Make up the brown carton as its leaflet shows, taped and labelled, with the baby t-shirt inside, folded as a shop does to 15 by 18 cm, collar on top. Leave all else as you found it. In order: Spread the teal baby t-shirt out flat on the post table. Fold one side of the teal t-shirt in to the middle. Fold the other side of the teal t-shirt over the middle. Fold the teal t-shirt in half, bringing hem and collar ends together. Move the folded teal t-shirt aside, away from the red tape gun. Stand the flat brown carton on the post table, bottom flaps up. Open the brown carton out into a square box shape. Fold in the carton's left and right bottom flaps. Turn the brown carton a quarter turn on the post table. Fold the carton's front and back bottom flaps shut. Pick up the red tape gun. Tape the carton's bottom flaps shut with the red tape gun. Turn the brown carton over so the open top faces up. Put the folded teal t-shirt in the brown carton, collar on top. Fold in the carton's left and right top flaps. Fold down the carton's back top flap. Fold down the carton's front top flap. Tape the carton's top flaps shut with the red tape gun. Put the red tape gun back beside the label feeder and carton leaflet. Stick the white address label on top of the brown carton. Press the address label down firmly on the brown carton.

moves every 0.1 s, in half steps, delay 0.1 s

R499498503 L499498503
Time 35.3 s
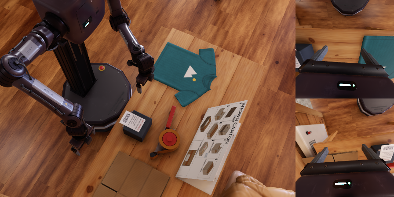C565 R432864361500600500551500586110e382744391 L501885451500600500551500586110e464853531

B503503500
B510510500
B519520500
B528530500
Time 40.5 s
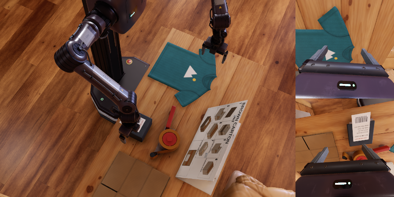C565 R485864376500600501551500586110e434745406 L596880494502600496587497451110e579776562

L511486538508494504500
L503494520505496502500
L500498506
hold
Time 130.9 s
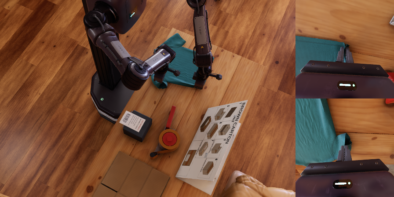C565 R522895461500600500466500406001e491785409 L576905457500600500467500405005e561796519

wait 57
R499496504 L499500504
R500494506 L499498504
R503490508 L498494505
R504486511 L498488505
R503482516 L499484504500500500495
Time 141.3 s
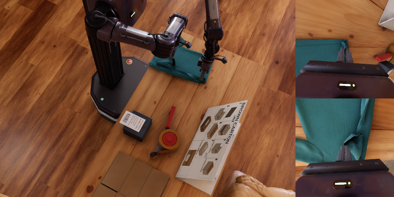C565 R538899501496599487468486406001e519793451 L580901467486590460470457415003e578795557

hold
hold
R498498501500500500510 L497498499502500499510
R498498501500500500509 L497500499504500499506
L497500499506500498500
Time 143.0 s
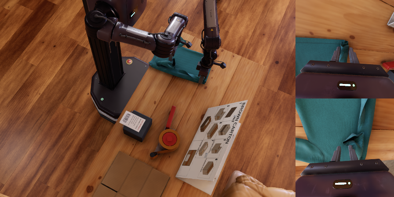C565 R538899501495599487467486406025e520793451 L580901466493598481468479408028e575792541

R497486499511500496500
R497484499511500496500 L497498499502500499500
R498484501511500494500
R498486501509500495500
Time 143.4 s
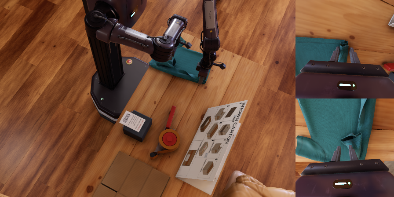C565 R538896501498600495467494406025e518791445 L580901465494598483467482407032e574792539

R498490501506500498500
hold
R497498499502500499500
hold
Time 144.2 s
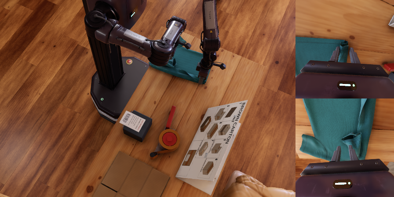C565 R538894501500600500467500406025e516790439 L580901466494599484467483407032e574792539

R478500467500500500487 L499498504508500497514
R474498461 L499498503509500497500
R473498459500500500497 L500498506509500497505
R472500457 L500498506509500495500
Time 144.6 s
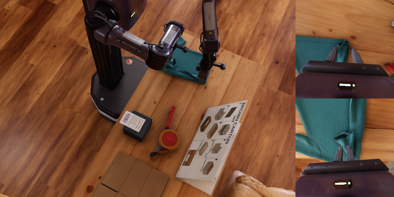C565 R534895495500600500467500405012e513790434 L580901466496599489467488406046e573792536

R470500457 L499498509511500494504
R474500461 L498498507509500497500
R478500467500500500492 L500498506508500497505
R483500476 L500498506506500498500
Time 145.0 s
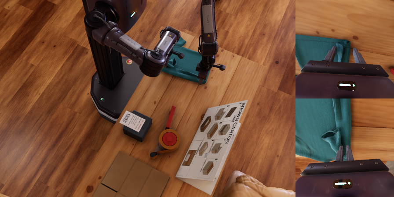C565 R528895484500600500467500405002e506788423 L580901468499600497467497406060e571791532

R488502485 L499498504504500499500
R494504494
R497506499 L499498503502500499500
R498512501
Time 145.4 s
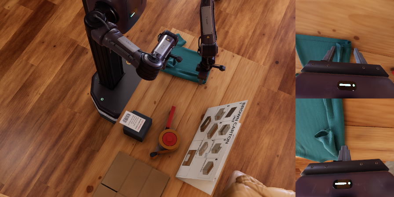C565 R526896481500600500467500405000e505788422 L581901468500600499467499406060e570791530

R499516503
R499516503
R498516501
R498514501
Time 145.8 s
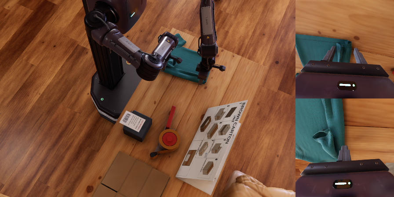C565 R526899481500600500467500406000e505791422 L581901468500600500467500406060e570791530

R498510501
R499504503
R499502504 L497500503
R501500508 L498500505
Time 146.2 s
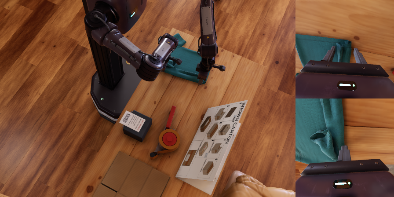C565 R526901481500600500467500405000e505792423 L581901468500600500467500406060e570791530

R504500511 L500498506
R505500513 L503498508
R503500516 L501498510
R504500518 L502498512
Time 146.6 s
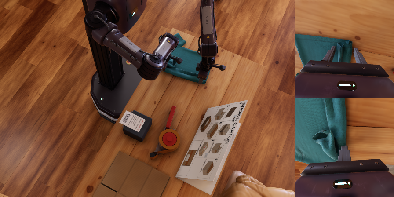C565 R527901484500600500467500406000e507793425 L581901469500600500467500406060e570791532

R504500518e514500521 L502498512
R505500520 L502500512
R507500521 L503500514
R508500523 L503500514
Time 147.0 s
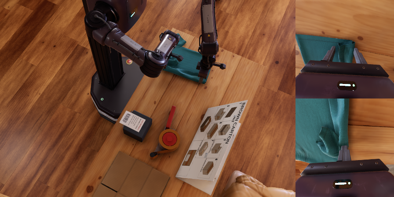C565 R528902488500600500467500406000e509793429 L582901472500600500467500406060e572790534

R507500525 L503498514
R507500525 L503498514
R507500525 L503498514
R509500525 L503498514
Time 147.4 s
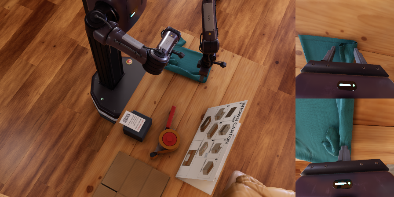C565 R530902493500600500467500406000e512794433 L583902475500600500467500406060e573790536

R508500523 L503498514
R505498521 L503500514
R505498521 L503500514
R505500521 L502498512
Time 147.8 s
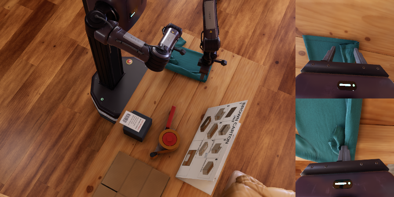C565 R532902498500600500467500406000e514796438 L584902478500600500467500406060e574790539

R505500520 L502498512
R506500517 L500498511
R505500515 L499498509
R502498512 L500498506
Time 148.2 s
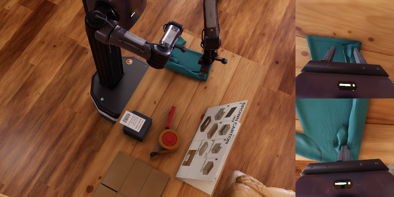C565 R534902502500600500467500406000e515797441 L585902480500600500467500406060e575789541

R501498510 L500500506
R500498506 L499500504
R499500504
L499498503
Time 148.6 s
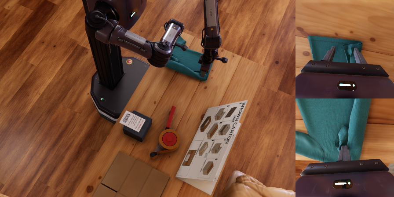C565 R534902504500600500467500406000e516797442 L585902481500600500467500406060e575789541

hold
R497498499
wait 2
L497500499
R499498496
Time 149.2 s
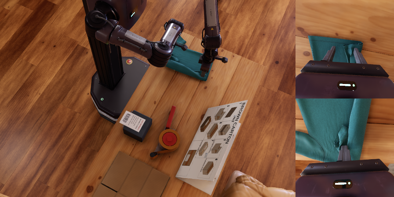C565 R534902504500600500467500406000e516797442 L585902481500600500467500406060e575789541

R495498493 L496502501
R495498491 L496502501
R494500489 L497500499
R494500489 L497498497
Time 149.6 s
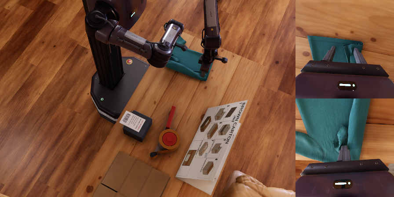C565 R534902503500600500467500406000e516797441 L585902481500600500467500406060e575789541

R494498487 L496498495
R493498486 L495498493
R493498486 L495498491
R493498486 L495498491
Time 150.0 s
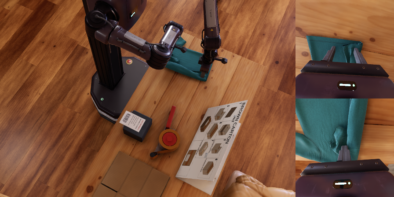C565 R533902500500600500467500406000e514796438 L585902480500600500467500406060e574790540

R492500484 L494498489
R492500484 L492498490
R491498486 L492500490
R491498486 L494500489
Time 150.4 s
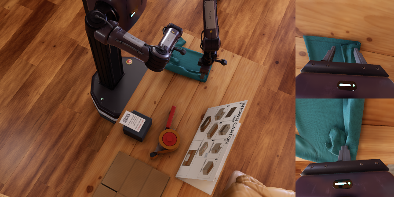C565 R532902496500600500467500406000e513795435 L584902477500600500467500406060e573790538

R493500486 L494498489
R495500487 L494498489
R494498489 L495498491
R495498491 L495498493
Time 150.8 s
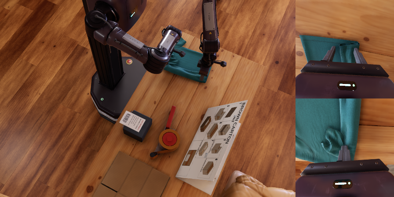C565 R531902493500600500467500405000e511795433 L583903475500600500467500406060e572791536

L494498496
R497500497
R497498499
hold
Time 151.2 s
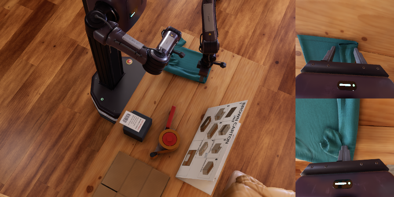C565 R530902492500600500467500406000e511795432 L583902474500600500467500406060e572791535

hold
hold
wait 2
Le497496491
hold
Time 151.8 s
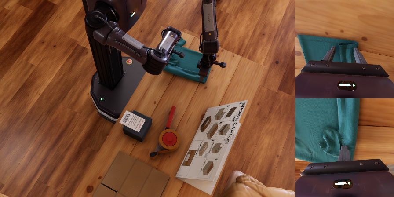C565 R530902492500600500467500406000e511795432 L583903474500600500467500406060e572790535

hold
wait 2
L499498503500500500505
hold
L497498499
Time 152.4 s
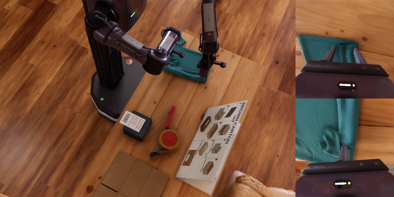C565 R530902492500600500467500405000e511795432 L583902474500600500467500406060e572790535

hold
hold
hold
L498500501500500500505
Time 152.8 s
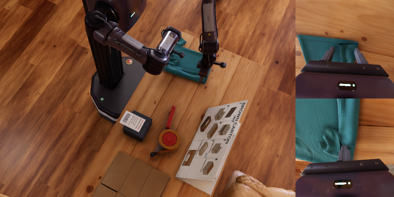C565 R530902492500600500467500406000e511795432 L583902474500600500467500406065e572790535

hold
L497498497500500500505
L494498496
L494498494500500500505
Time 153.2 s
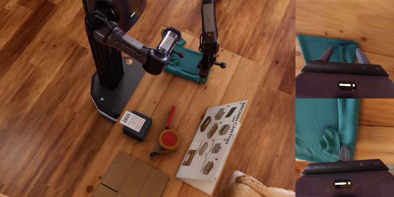C565 R530902492500600500467500406000e511795432 L582903473500600500467500406075e572790534

L495498493
L495498493500500500505
L496498495
L497500497
